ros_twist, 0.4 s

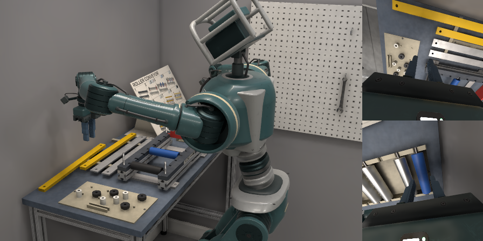R 335 -686 872, 0 0 -100, -1 -100 0, 38. L 538 127 986, 0 1 -100, -1 -100 -1, 26. Base. Camera -354 1345 1586, 37 -86 -34, -92 -40 1

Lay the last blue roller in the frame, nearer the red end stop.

right_twist: {linear: {x: 0.001, y: 0.000, z: -0.022}, angular: {x: 0.00, y: 0.02, z: 0.00}}
right_gripper: {position: 0.038}
left_twist: {linear: {x: 0.000, y: 0.000, z: 0.000}, angular: {x: 0.00, y: 0.00, z: 0.00}}
left_gripper: {position: 0.026}
cmd_vel: {linear: {x: 0.000, y: 0.000}, angular: {z: 0.000}}
